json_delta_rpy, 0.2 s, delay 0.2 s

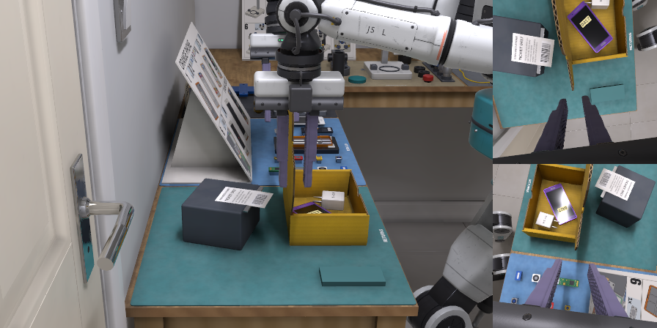R 517 -206 930, 10 33 -94, 95 -30 0, 46. L 616 115 943, 0 0 -100, -96 30 0, 26. Base. Camera 966 962 1355, -28 -88 -39, -95 30 0

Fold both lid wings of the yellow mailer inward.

{"right": {"position": {"x": 4.0, "y": 3.0, "z": 0.0}}, "left": {"position": {"x": 1.6, "y": 2.6, "z": 0.0}}, "base": {"forward": -1.1, "left": -0.1, "turn_left": -0.2}}
